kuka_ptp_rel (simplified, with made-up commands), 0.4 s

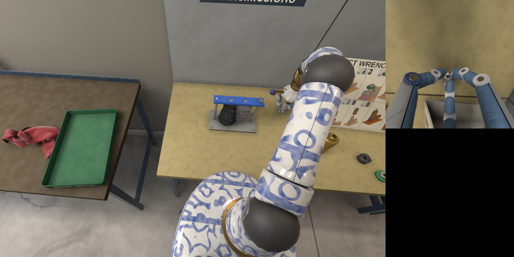R joints 18 58 -5 72 5 50 1, 598 -205 720, 0 0 -100, 91 -42 0, 12, tips 0 -16 147, 11 6 147, -11 7 147. Torso joints 445. Base. Camera 8 159 1454, 50 6 -86, 12 -99 0

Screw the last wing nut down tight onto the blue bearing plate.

PTP_REL {A1 -2.25, A2 -9.73, A3 -0.55, A4 3.44, A5 -0.53, A6 6.32, A7 1.98}
GRIP(0.0)
SET_thumb({thumb_x 0.0, thumb_y 4.2, thumb_z -2.2})
SET_index({index_x -4.1, index_y -2.7, index_z -3.0})
SET_middle({middle_x 4.5, middle_y -2.6, middle_z -2.8})
